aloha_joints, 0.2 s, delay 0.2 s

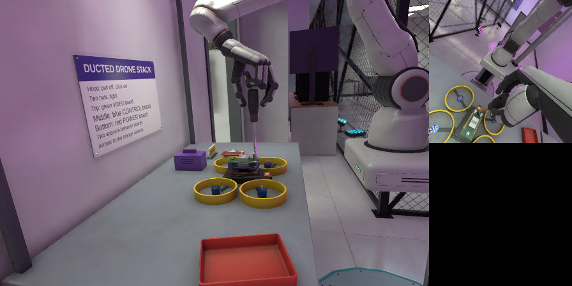R joints -9 21 84 -53 145 130, 492 69 1139, 1 0 -100, -100 -3 -1, 44, tips 22 35 177, 33 100 178, 9 99 178, -14 57 94, -30 55 84. Torso joints 562. Base. Camera 383 887 1215, 28 -93 -25, -96 -27 -8
[-0.166, 0.366, 1.464, -0.928, 2.535, 2.268, 0.32, 0.022, 0.035, 0.177, 0.033, 0.100, 0.178, 0.009, 0.099, 0.178, -0.014, 0.057, 0.094, -0.030, 0.055, 0.084, 0.562, 0.000, 0.000, 0.000]

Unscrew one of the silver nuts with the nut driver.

[-0.036, 0.329, 1.514, -0.537, 2.350, 2.810, 0.23, 0.022, 0.044, 0.176, 0.033, 0.095, 0.178, 0.009, 0.092, 0.177, -0.014, 0.057, 0.092, -0.030, 0.056, 0.082, 0.562, 0.000, 0.000, 0.000]
